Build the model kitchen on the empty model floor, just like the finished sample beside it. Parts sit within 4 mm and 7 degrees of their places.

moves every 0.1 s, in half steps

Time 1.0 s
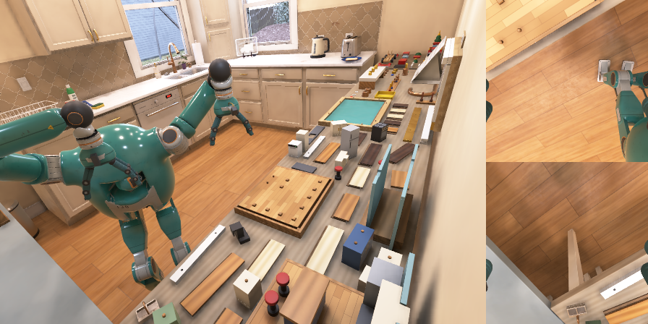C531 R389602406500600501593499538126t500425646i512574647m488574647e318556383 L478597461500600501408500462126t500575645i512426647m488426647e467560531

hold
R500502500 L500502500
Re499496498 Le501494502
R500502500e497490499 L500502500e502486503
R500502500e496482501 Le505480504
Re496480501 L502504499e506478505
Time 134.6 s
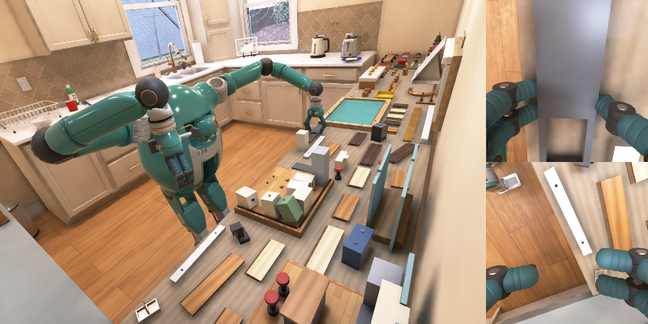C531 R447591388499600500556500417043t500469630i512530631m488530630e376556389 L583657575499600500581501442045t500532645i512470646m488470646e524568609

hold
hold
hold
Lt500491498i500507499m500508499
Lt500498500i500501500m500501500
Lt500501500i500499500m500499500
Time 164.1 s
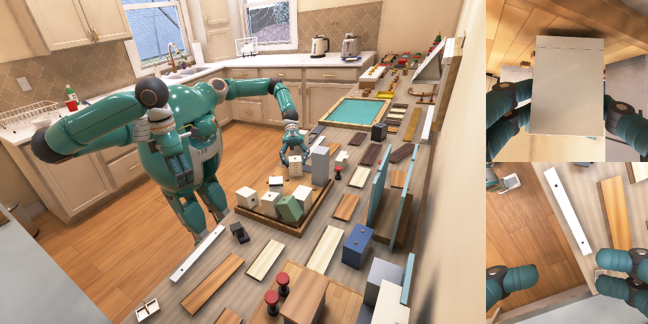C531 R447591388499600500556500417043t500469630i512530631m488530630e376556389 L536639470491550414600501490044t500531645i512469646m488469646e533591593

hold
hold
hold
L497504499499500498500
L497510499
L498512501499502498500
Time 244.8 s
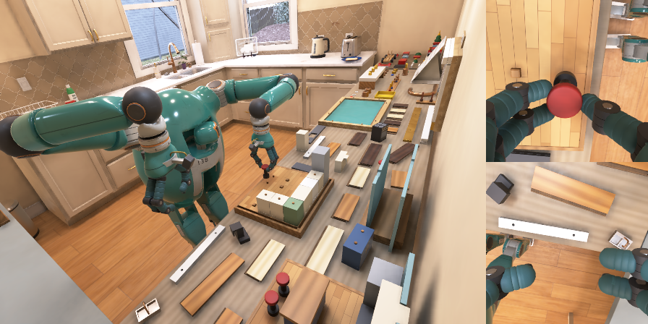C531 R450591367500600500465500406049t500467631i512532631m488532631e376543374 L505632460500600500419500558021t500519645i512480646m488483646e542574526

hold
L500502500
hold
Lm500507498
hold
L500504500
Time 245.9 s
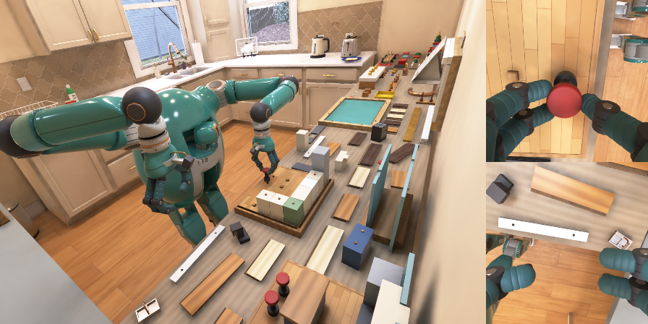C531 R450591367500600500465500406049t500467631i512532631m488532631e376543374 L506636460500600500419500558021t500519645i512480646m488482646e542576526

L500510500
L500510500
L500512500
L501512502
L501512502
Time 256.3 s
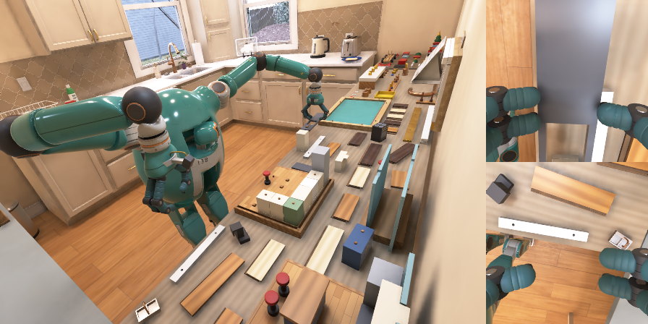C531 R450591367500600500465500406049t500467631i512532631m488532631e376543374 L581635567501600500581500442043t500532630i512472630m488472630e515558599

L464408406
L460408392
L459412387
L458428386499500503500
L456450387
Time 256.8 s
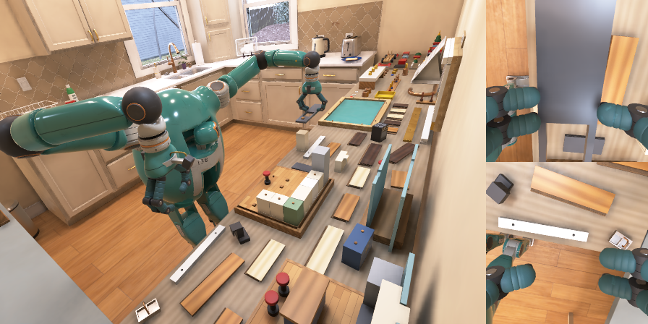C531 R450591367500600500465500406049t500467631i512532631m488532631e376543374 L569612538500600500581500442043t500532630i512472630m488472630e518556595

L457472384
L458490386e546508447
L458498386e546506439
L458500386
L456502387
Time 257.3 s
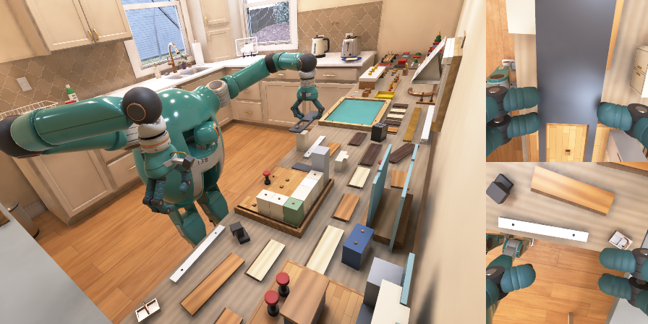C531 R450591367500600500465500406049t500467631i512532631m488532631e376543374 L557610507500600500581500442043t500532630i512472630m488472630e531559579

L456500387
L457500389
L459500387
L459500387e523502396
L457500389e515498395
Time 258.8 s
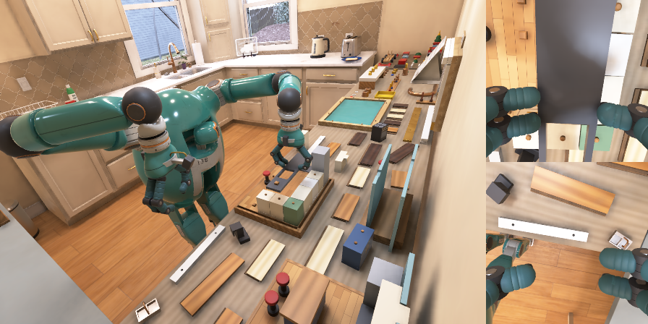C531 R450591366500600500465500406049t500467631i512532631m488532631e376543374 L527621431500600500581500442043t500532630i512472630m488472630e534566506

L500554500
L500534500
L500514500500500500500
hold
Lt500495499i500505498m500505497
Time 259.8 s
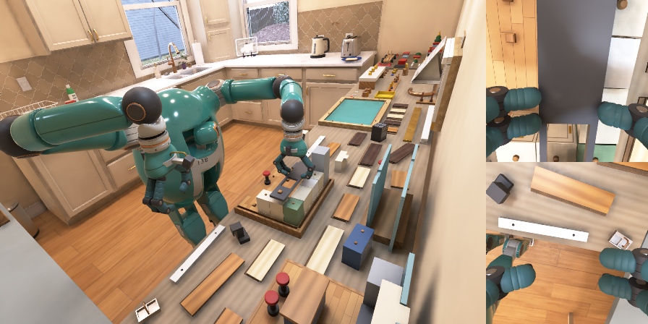C531 R450591367500600500465500406049t500467631i512532631m488532631e376543374 L530627430500600500581500442042t500533631i512473629m488473629e534571505

L539500483
L541508482
L537514484
L524516489
L511514495
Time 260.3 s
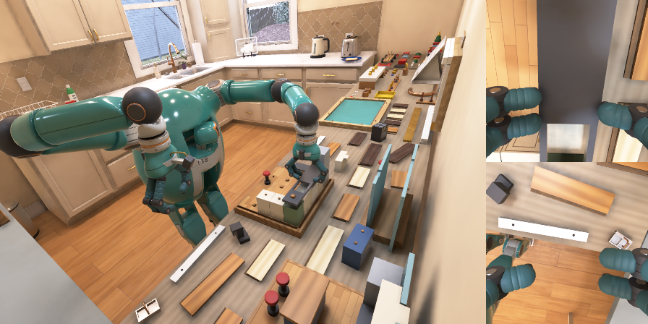C531 R450591366500600500465500406049t500467631i512532631m488532631e376543374 L539630426500600500581500442042t500533631i512473629m488473629e532573501

L503508498
L500502500
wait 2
L500500500
L500502500499500498500
L500506500498498497500
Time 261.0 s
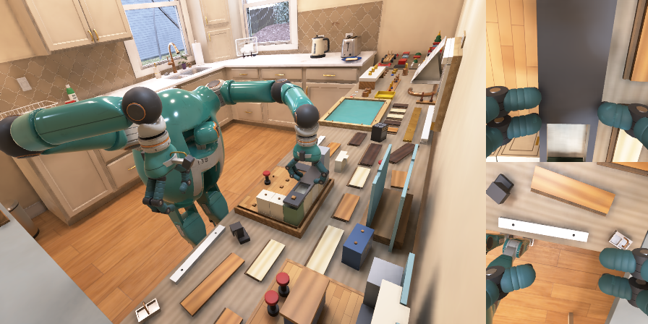C531 R450591367500600500465500406049t500467631i512532631m488532631e376543374 L539631426501600500581499442042t500533631i512473629m488473629e532573501

L498508501497498495500
L498508501
L499506506499500498500
L500502507
L501504504
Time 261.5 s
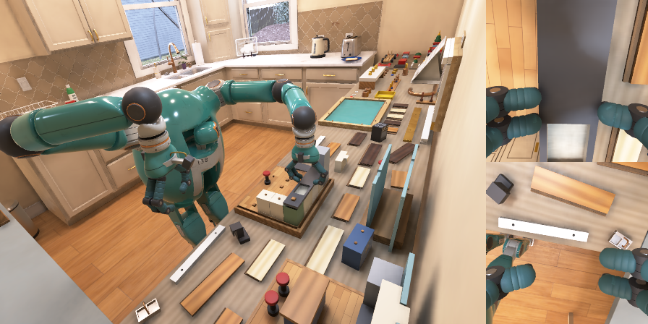C531 R450591366500600500465500406049t500467631i512532631m488532631e376543374 L539633426503600498582496443042t500533631i512473629m488473629e533574503

L498508501
L497510499
L500508500
L500506500
hold
hold
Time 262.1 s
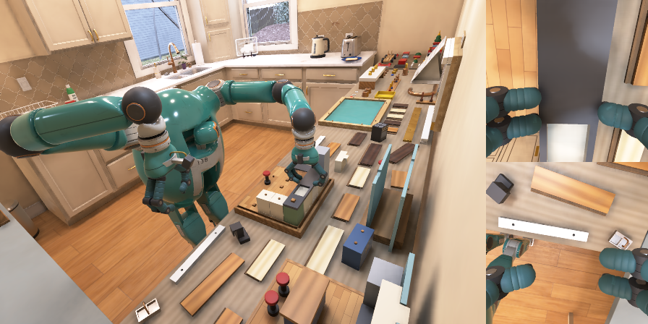C531 R450591367500600500465500406049t500467631i512532631m488532631e376543374 L538634427503600498582496443043t500533631i512473629m488473629e533575503

L500500500
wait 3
Lt500496499i500502500m500502500
Lt500499500i500501500m500501500
Lt500501501i500499500m500499500
Lt500503504i500497500m500497500
Lt500504505i500496501m500496501
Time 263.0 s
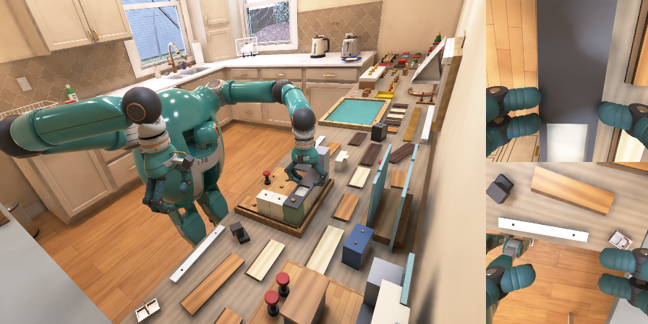C531 R450591367500600500465500406049t500467631i512532631m488532631e376543374 L538634427503600498582496443044t500534632i512472630m488472629e533575503

Li500496501
hold
Lt500499498i500496504m500496504
Lt500499498m500496504
Li500497504
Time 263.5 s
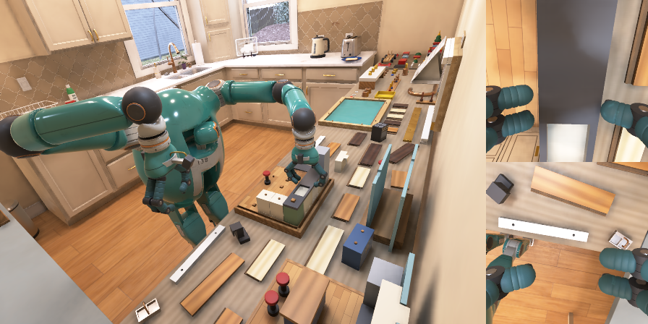C531 R450591367500600500465500406049t500467631i512532631m488532631e376543374 L538634427503600498582496443053t500536634i512466634m488465634e533575503

hold
Lt500501500
Lm500500501
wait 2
L500486500
L500472500t500498498i500502498m500502498
L499462503t500497499i500502500m500502500
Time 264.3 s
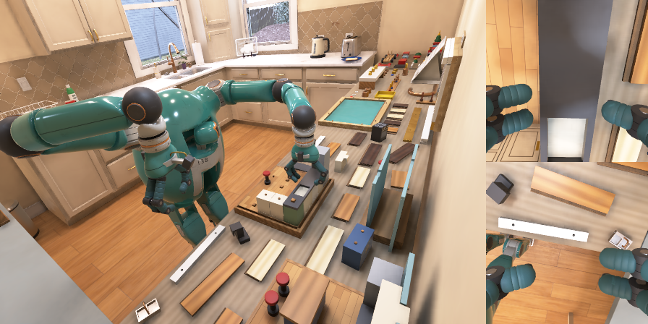C531 R450591367500600500465500406049t500467631i512532631m488532631e376543374 L538631427503600498582496443054t500536634i512465635m488465635e533573503

L497464507t500498498i500501498m500501498
L489476522t500499500i500501500m500501500
L479492544t500497499i500502499m500502499
L470500569501504502500t500495499i500503499m500503499
L465500590501512502500t500501499i500499499m500499499
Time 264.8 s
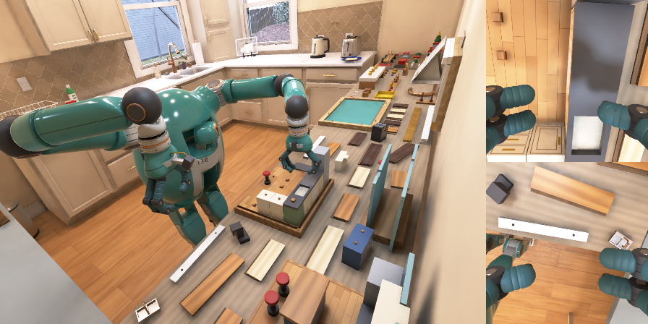C531 R450591366500600500465500406049t500467631i512532631m488532631e376543374 L534626436503600498581496442047t500532632i512468633m488468633e537570512

L470502598501540502500
L481508600503570501500
L495514595504584502500i500499500m500499500
L509520591504586502500
L525528585503586501500
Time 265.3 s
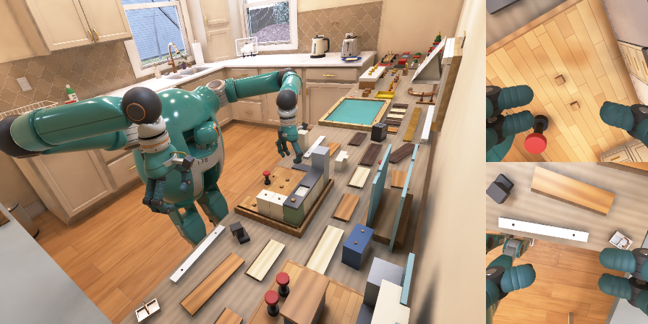C531 R450591367500600500465500406049t500467631i512532631m488532631e376543374 L531629462501600498533498406051t500535631i512466633m488466633e543571538

L538534580503586501500
L553538573503586501500
L565536567502584499500
L570530556502576499500
L568524546501566502500e492500535
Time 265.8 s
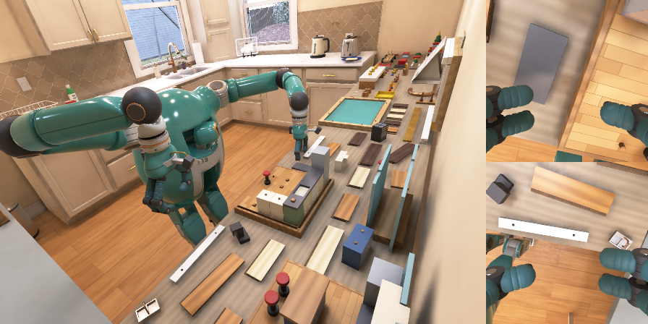C531 R450591367500600500465500406049t500467631i512532631m488532631e376543374 L546638482501600499457500410051t500535631i512466633m488466633e542574557

L552516530500548500500
L533510516500528500500
L516506509502514499500
hold
hold
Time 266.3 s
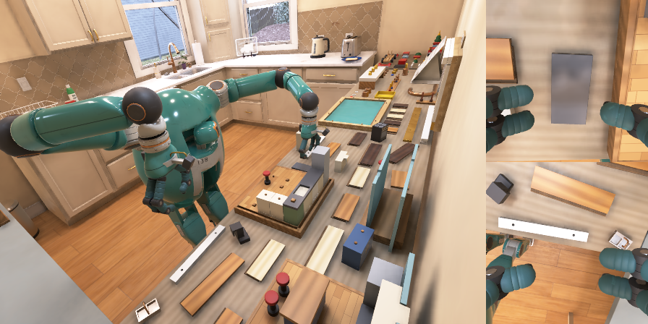C531 R450591366500600500465500406049t500467631i512532631m488532631e376542374 L554641486500600500436500423051t500535631i512466633m488466633e541574560

L499500498
hold
hold
L498502501t500503506i500492511m500492511
L496506505t500511514i500492513m500492513
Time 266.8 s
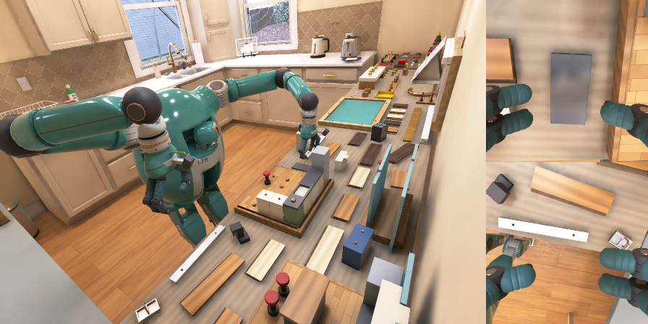C531 R450591366500600500465500406049t500467631i512532631m488532631e376542374 L554641486500600500436500423057t500536634i512462638m488462638e541574560

L495506506
L496506505i500496505m500496505
L496506505
L496506505i500498501m500498501
L495506503
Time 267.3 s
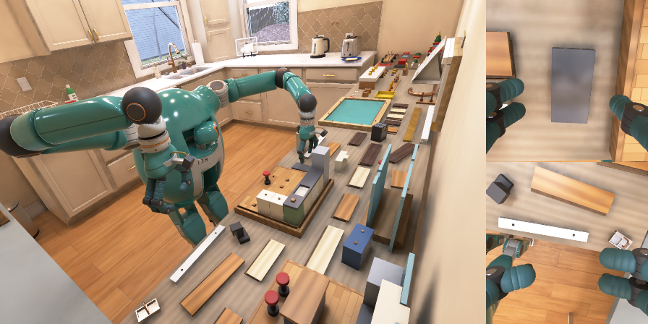C531 R450591367500600500465500406049t500467631i512532631m488532631e376542374 L553643488500600500436500423073t500546645i512456646m488456646e540575561

L493506505
L495506506
L496512508
L489538512
L484560519
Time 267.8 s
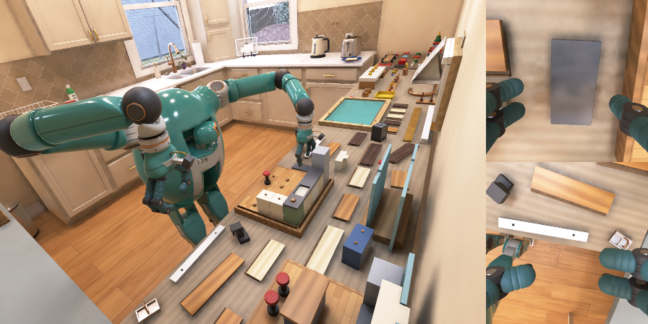C531 R450591366500600500465500406049t500467631i512532631m488532631e376542374 L550649490500600500436500423073t500546645i512455646m488455646e540577563

L487556513
L496538505
L503518505
L507506510
L509500513
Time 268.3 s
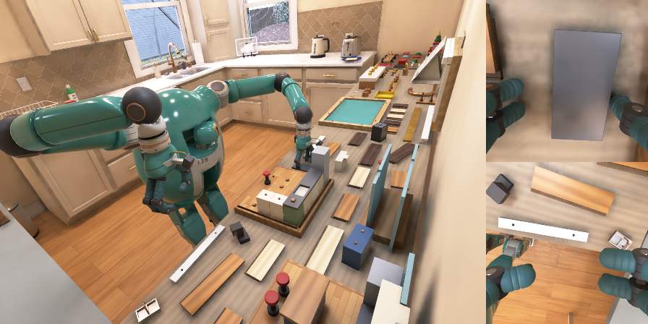C531 R450591366500600500465500406049t500467631i512532631m488532631e376542374 L550656493500600500436500423073t500546645i512455646m488455646e539580565

L510496510t500496496i500505495m500505495
L506484505t500491491i500511486m500511486
L503468498t500489489i500508491m500508491
L509446484t500493497i500501500m500501500
L515432473t500502500i500501497m500501497
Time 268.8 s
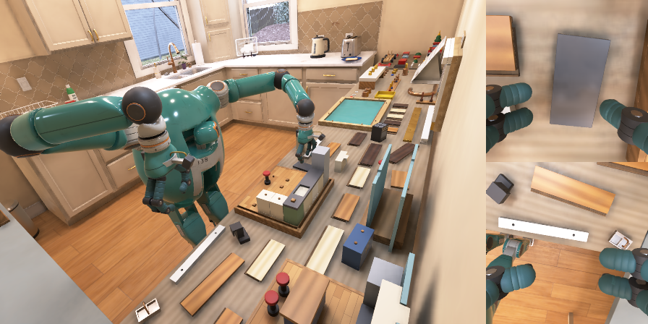C531 R450591367500600500465500406049t500467631i512532631m488532631e376542374 L553647492500600500436500423055t500535637i512463639m488463639e539577566

L517444469t500501498i500502496m500502496
L515466473i500503494m500503494
L510486483t500498496i500499500m500499500
Lt500497499i500502500m500502500
Lt500500499i500500499m500500499
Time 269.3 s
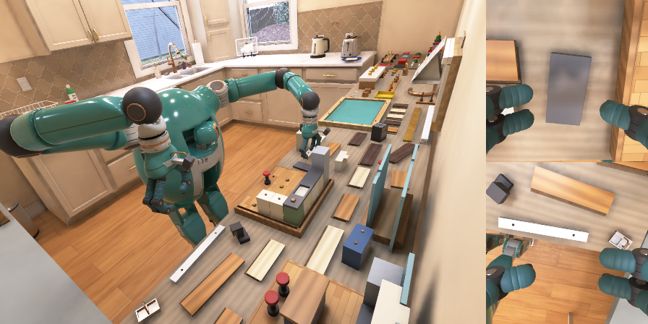C531 R450591367500600500465500406049t500467631i512532631m488532631e376542374 L555641487500600500436500423051t500534634i512466634m488466634e541575560

Lt500500501i500501499m500501499
Lt500499500i500501499m500501499
Lt500499501i500500501m500500501
Lt500502502i500498503m500498503
Lt500503501i500496504m500496504
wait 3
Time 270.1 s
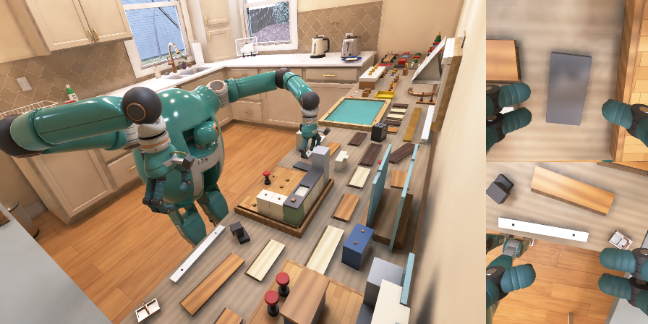C531 R450591367500600500465500406049t500467631i512532631m488532631e376542374 L555641487500600500436500423057t500537635i512463637m488463637e541575560

hold
Lt500501501
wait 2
Lt500497495i500503495m500503495
Lt500497499i500502500m500502500
Lt500498498i500503496m500503496
Lt500499501i500501500m500501500
Lt500497500i500503499m500503499
Lt500499498i500499500m500499500
Lt500499500i500501499m500501499
Lt500502499i500499498m500499498
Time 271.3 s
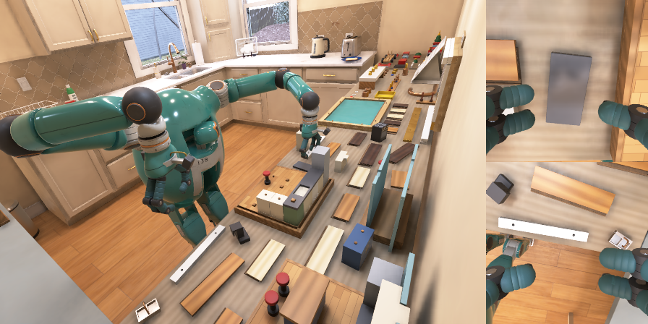C531 R450591367500600500465500406049t500467631i512532631m488532631e376542374 L555641487500600500436500423050t500534633i512467633m488467633e541575560

Lt500501500i500500499m500500499
Lt500501498
hold
L497504502t500500499
L488512508501504502500
L483528514501508502500
L480548516500510500500
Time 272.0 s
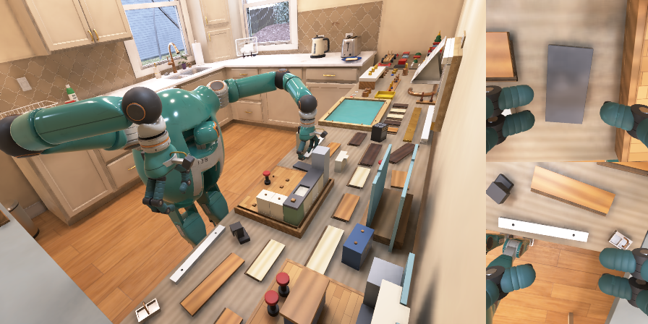C531 R450591367500600500465500406049t500467631i512532631m488532631e376542374 L553645489500600500433500426051t500535631i512467633m488467633e540576562

L485560513e498516508
L492562506500502500500
L498552501
L500536500
L500518500
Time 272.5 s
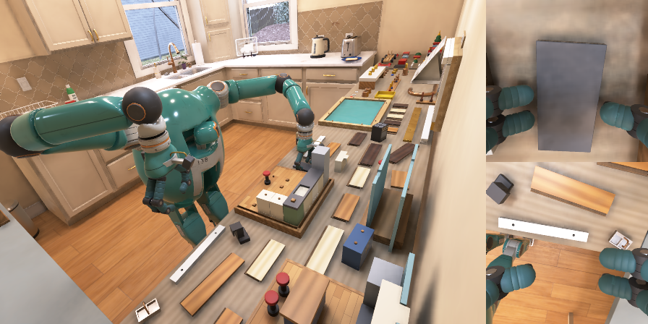C531 R450591367500600500465500406049t500467631i512532631m488532631e376542374 L551658490500600500432500427051t500535631i512467633m488467633e540581562

hold
L500502500
Lt500496498i500504498m500504498
Lt500495498
Li500504498m500504498
Li500503499m500503499
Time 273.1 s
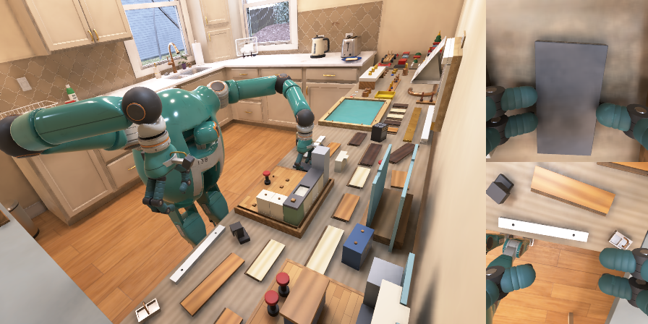C531 R450591367500600500465500406049t500467631i512532631m488532631e376542374 L551659490500600500432500427043t500531630i512470631m488470631e540582562

Lt500503501i500501499m500501499
Lt500501501i500503499m500503499
Lt500499501
Lt500498499i500503499m500503499
Lt500497499
hold
Lt500498499
L500498500
L500488500
L500474500
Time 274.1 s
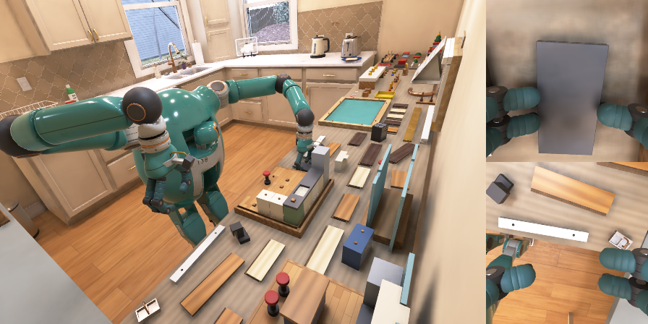C531 R450591367500600500465500406049t500467631i512532631m488532631e376542374 L551658490500600500432500427043t500532630i512472630m488472630e540581562

L500450500t500497499i500503499m500503499
L499428498t500496499
L495414489i500504499m500504499
L488410479t500495498
L478410457500498500500m500505499
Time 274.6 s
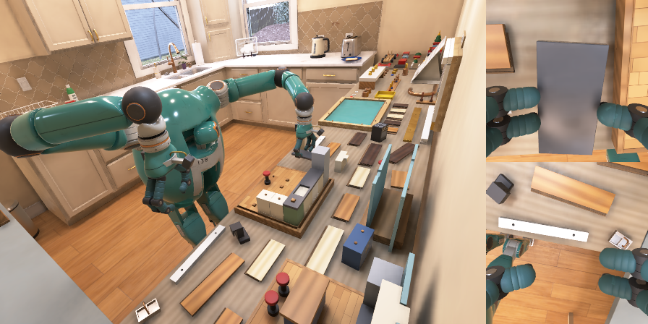C531 R450591367500600500465500406049t500467631i512532631m488532631e376542374 L550639488500600500432500427043t500532630i512472630m488472630e540573562

L465410434498496501500
L454410415501496502500i500505499e510466420
L448416403501494502500e508464402
L443430396500494500500
L441452397500494500500
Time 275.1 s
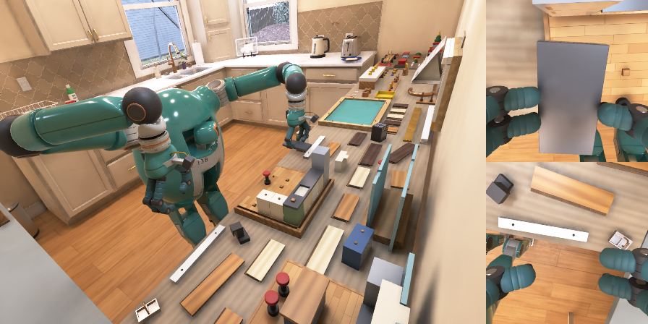C531 R450591366500600500465500406049t500467631i512532631m488532631e376543374 L537616466500600500435500424043t500532630i512472631m488472631e542565540

L444476398500494500500
L445502399500494500500
L444526398498494501500
L446542401497494499500
L452552412499494498500
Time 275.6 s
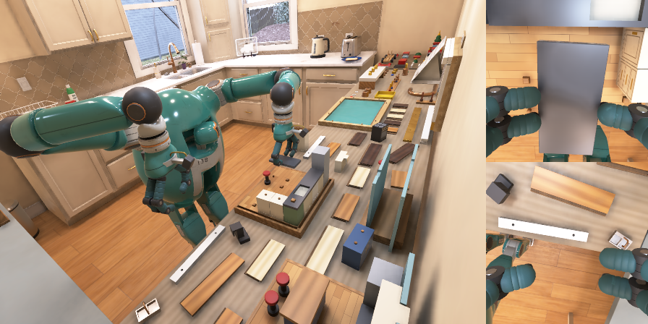C531 R450591366500600500465500406049t500467631i512532631m488532631e376543374 L522618438500600500440500420042t500532630i512472631m488472631e536566511

L459554426
L472542449
L484526470498498501500
L494512487
L498504497
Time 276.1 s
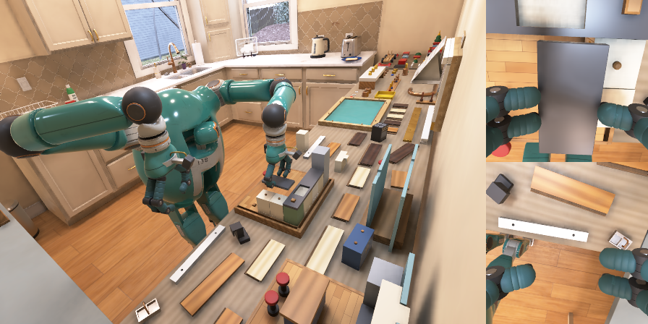C531 R450591367500600500465500406049t500467631i512532631m488532631e376543374 L514627425499600500442500419042t500532630i512472631m488472631e531571499

L500500500499500498500
hold
hold
L497498495
L491498487
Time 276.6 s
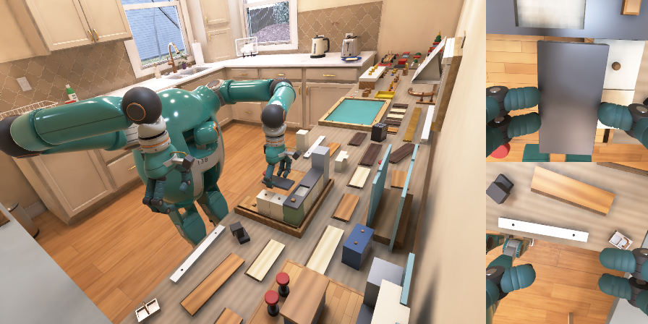C531 R450591367500600500465500406049t500467631i512532631m488532631e376543374 L514627425500600500442500419042t500532630i512472631m488472631e530571498

L483500475
L475502467500498500500
L475508467
L478514471
L488514482
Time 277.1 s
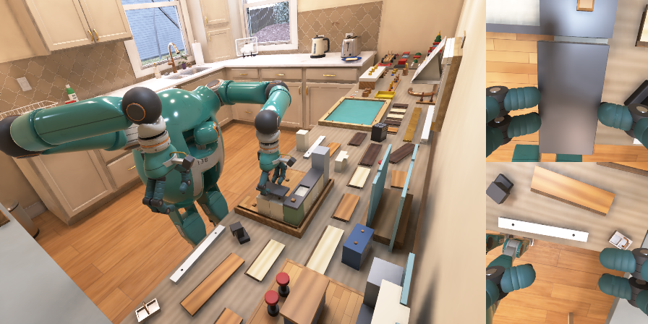C531 R450591366500600500465500406049t500467631i512532631m488532631e376543374 L508629417500600500443500418042t500532630i512472631m488472631e525572491

L494512492
L499508498
hold
hold
L500502500
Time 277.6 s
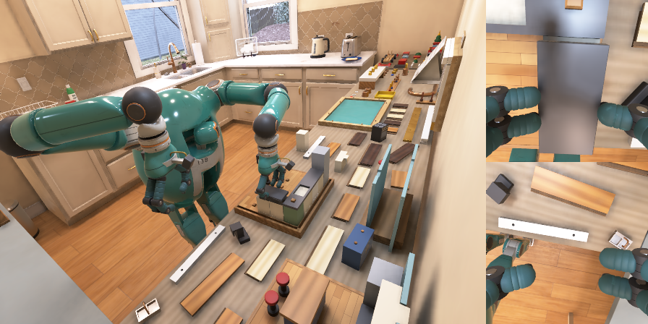C531 R450591367500600500465500406049t500467631i512532631m488532631e376543374 L508631416500600500442500418042t500532630i512472631m488472631e524573490

L500504500
L500508500
L500510500502500499500
L499510498
L501506497
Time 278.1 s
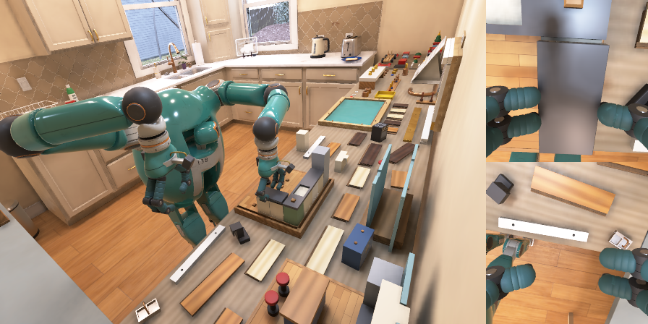C531 R450591367500600500465500406049t500467631i512532631m488532631e376543374 L507633416501600500442501418042t500532630i512472631m488472631e524574489

L503502498
L504504499
L502508499
L500510500
L500508500
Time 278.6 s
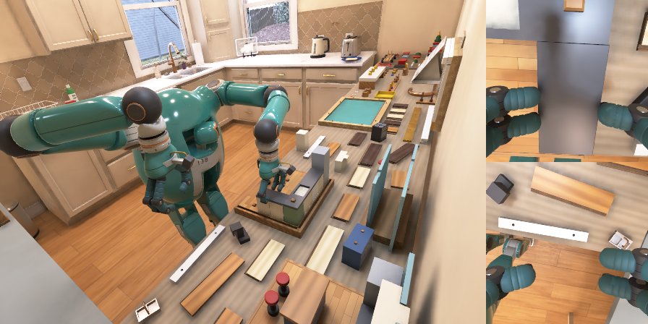C531 R450591367500600500465500406049t500467631i512532631m488532631e376543374 L508634416501600500442501418043t500532630i512472631m488472630e524575489

L500506500
L500500500
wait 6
Lt500498499i500502499m500502499
Lt500500501i500499500m500499500
Lt500502503i500498500m500498500
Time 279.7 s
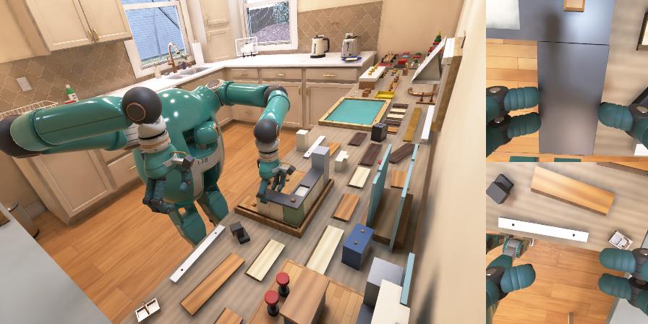C531 R450591367500600500465500406049t500467631i512532631m488532631e376543374 L508634416501600500442501418043t500532630i512472630m488472630e524575489

Lt500503504i500496500m500496500
Lt500504505i500495501m500495501
Lt500502503i500494505m500494505
Lt500500499i500495504
Li500497503m500497503
hold
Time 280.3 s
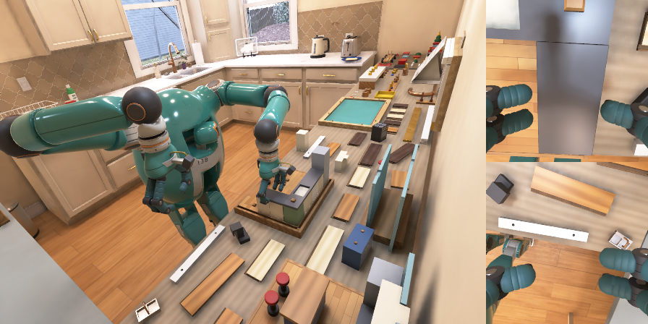C531 R450591367500600500465500406049t500467631i512532631m488532631e376543374 L508634416501600500443501418053t500535633i512465635m488465635e524575489

hold
hold
R493510493500492500500 L500486500
R483522485500482500500t500503499i500498499m500498499 L501470502
R466542472500466500500t500502499i500497499m500497499 L507444514
R452562458499450498500t500503499 L514424531
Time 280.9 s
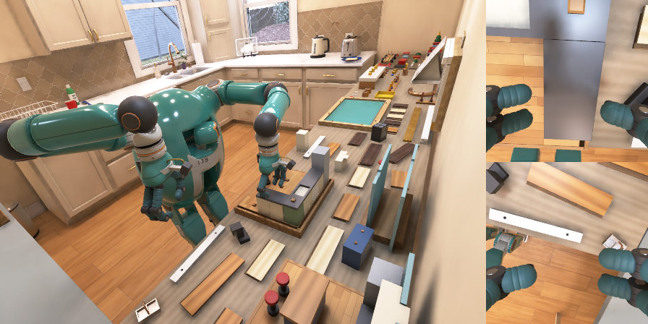C531 R446596363500600500478500402046t500468630i512531631m488531631e372545374 L509628417501600500443501418053t500535633i512465635m488465635e525571490

R437578447499436498500t500506497i500494498m500494498 L526410555501500502500
R428584441498426501500t500501500i500499500m500499500 L537408579
R429588442498426501500t500499500 L545406598
R438586448499432498500i500502501m500502501 L549408607
R452588458499448498500 L553414609e528446607
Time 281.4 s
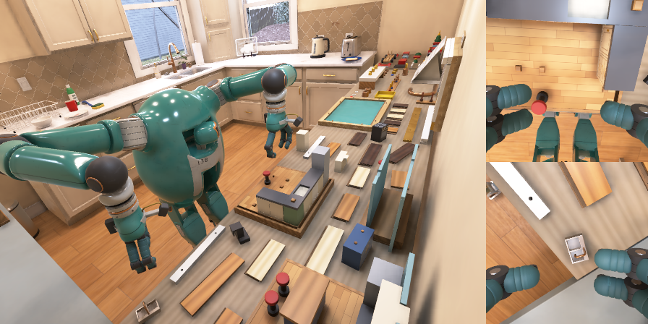C531 R428619348500600501541500409042t500470629i512529630m488529630e358553376 L519603439500600500443500418053t500535633i512465635m488465635e535559511

R465586471498464501500 L553426609e518448611
R483578485498480501500 L552452610501500502500e515470611
R495570496500492500500 L553476612
R500550500 L554494611
R502528499 L553498609
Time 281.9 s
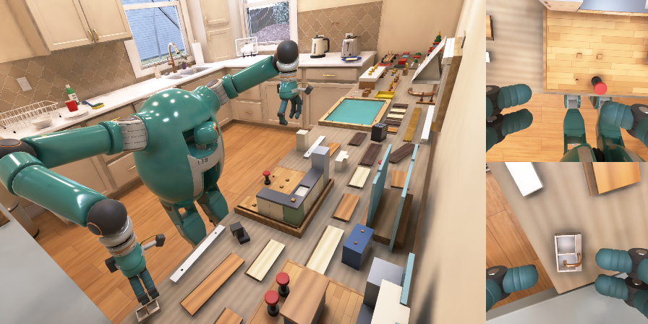C531 R423639344500600501556501417043t500469629i512529631m488529630e359556375 L534591469500600500443500418053t500535633i512465635m488465635e539552541

R500512500 L552500610500500500500
L552500610
L552500610
L550500609e469496589
L545500598
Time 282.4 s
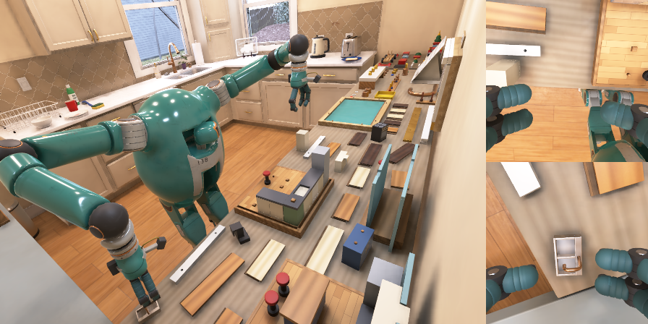C531 R423641344500600500556500417043t500469629i512529631m488529630e360556375 L548591499500600500443500418053t500535633i512465635m488465635e534554570

L539500582
L529500556
L518500534
L509500516
hold
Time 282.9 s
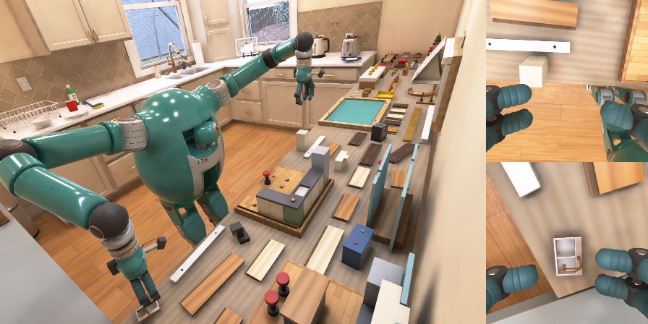C531 R423641344500600500556500417043t500469629i512529631m488529630e360556375 L555591513500600500443500418053t500535633i512465635m488465635e529554580

hold
hold
R492504491
R481510486
R477528484498500501500
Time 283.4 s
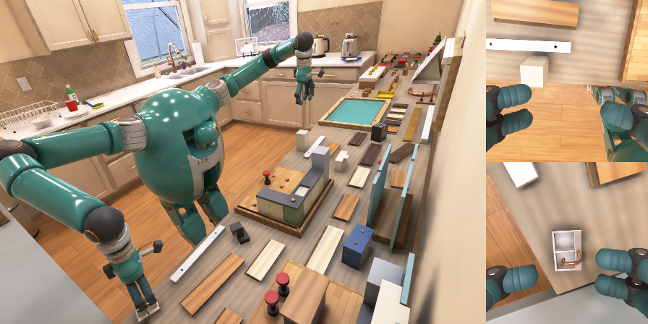C531 R421642342500600500556500417043t500469629i512529631m488529630e359556375 L555591513500600500443500418053t500535633i512465635m488465635e529554580

R480546485
R489562491
R496566498
R500552500e520506491
R500530500e515500494
